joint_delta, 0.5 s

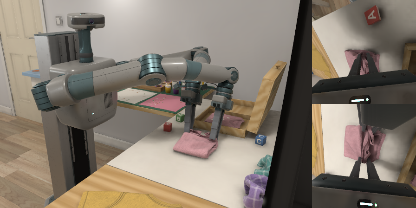R joints 109 -20 -122 46 -62 99 57, 652 91 44, -2 -42 -91, -1 91 -42, 22. L joints 103 45 -97 122 -83 61 -103, 536 91 45, 12 -42 -90, 2 91 -42, 22. Torso joints 466. Base. Camera 980 -897 549, -49 80 -33, 85 52 -1

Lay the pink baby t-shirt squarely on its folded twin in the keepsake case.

R496489506480502497497510 L505510499501504516490511
